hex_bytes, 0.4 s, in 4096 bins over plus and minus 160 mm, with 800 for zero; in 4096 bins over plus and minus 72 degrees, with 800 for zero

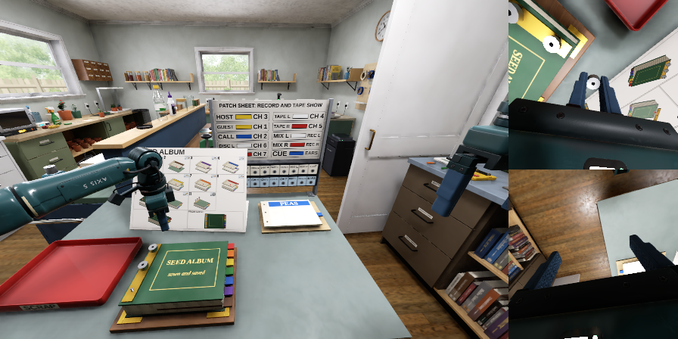R 352 170 224, 0 100 0, -100 0 -4, 110. L -274 379 414, 1 100 1, -50 0 86, 20. Base. Camera 474, 0 43 90, 100 0 0

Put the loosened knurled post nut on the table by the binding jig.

8008008008008008000007E983DAB67FE7FFD1DDF8800800800
